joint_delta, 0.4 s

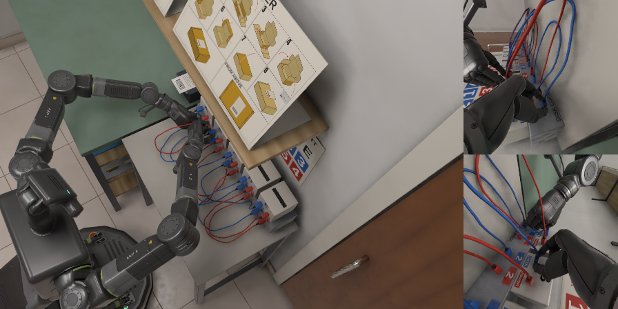R joints 120 2 -123 75 50 -15 11, 670 133 127, 82 3 -58, -3 100 1, 6, tips 15 30 124, 17 58 126, 6 45 63, -10 43 56, -22 42 51. L joints 96 55 -97 83 131 -28 -111, 665 240 47, 76 -7 -65, 7 100 -2, 4, tips 14 -34 125, 15 -61 126, 7 -45 63, -10 -43 56, -22 -41 51. Torso joints 182. Base. Camera 269 -489 1544, 27 32 -91, 86 -50 8

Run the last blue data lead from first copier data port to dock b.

R499498497495503504498494t502515495i502485494m500500500r500500500l500500500 L495480514459514466490496t503484495i503514495m500500500r500500500l500500500 B500500500
